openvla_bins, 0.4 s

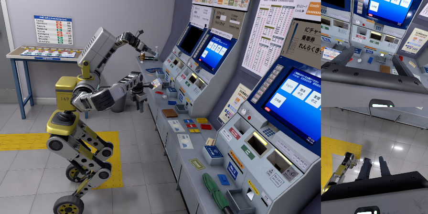R -122 13 1293, 5 83 56, 61 42 -67, 26. L -62 -401 1589, 81 34 48, 30 46 -84, 110. Base. Camera 778, 11 -89 -44

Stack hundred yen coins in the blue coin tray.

128 128 129 128 128 128 61 127 128 129 128 128 128 255 124 128 163
